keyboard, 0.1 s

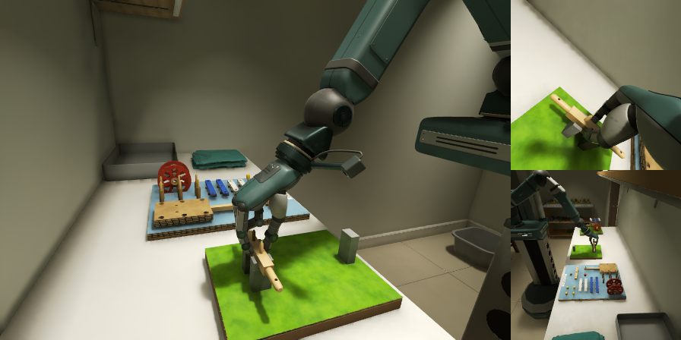R 15 239 353, 1 100 -1, -95 1 -32, 4, tips 15 34 124, 15 61 125, 7 45 63. Base. Camera 326, 1 30 95, 100 -5 0

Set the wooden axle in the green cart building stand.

> x4
